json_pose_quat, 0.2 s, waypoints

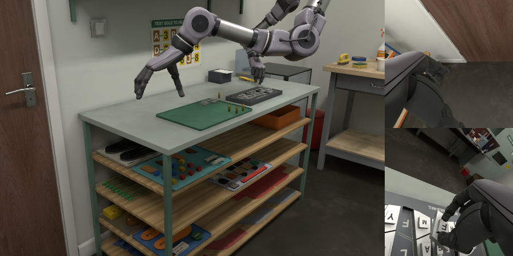R 81 -552 941, 9 8 -99, -30 95 5, 9, tips 15 30 124, 22 61 125, 5 45 63, -12 43 56, -28 40 51. L 592 424 1133, 0 0 -100, -100 0 0, 96, tips 15 12 123, 26 -105 124, 5 -106 125, -16 -106 122, -40 -102 103. Base. Camera 551 1392 1389, -5 -94 -35, -100 5 1
{"right": {"position": [0.081, -0.552, 0.941], "rotation": [0.050, -0.152, 0.986, 0.035], "gripper": 0.009, "thumb": [0.015, 0.030, 0.124], "index": [0.022, 0.061, 0.125], "middle": [0.005, 0.045, 0.063], "ring": [-0.012, 0.043, 0.056], "little": [-0.028, 0.040, 0.051]}, "left": {"position": [0.592, 0.424, 1.133], "rotation": [0.000, 0.707, -0.707, 0.000], "gripper": 0.096, "thumb": [0.015, 0.012, 0.123], "index": [0.026, -0.105, 0.124], "middle": [0.005, -0.106, 0.125], "ring": [-0.016, -0.106, 0.122], "little": [-0.040, -0.102, 0.103]}, "base": [0.000, 0.000, 0.000]}

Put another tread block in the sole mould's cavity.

{"right": {"position": [0.044, -0.565, 0.934], "rotation": [0.044, -0.242, 0.968, 0.043], "gripper": 0.000, "thumb": [0.017, 0.039, 0.122], "index": [0.021, 0.053, 0.122], "little": [-0.027, 0.040, 0.051]}, "left": {"position": [0.593, 0.425, 1.133]}}
